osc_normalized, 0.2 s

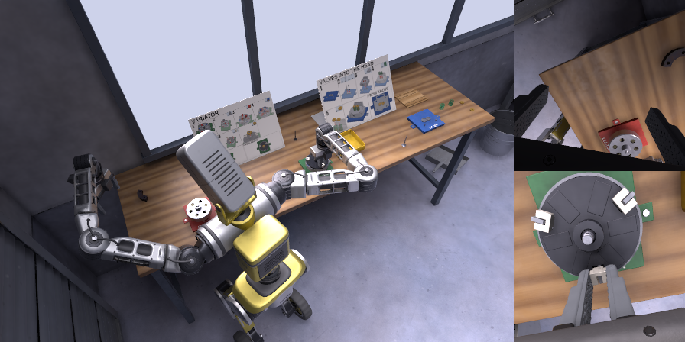R 131 -531 76, 0 0 -100, -28 -96 0, 17. L 471 308 286, 0 0 -100, 61 -80 0, 110. Base. Camera -576 327 1371, 53 -36 -77, -65 -75 -9

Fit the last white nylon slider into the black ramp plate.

[-0.001, 0.000, -0.031, 0.000, 0.000, 0.000, 1.00, 0.000, 0.000, 0.000, 0.000, 0.000, 0.000, -1.00, 0.000, 0.000, 0.000]
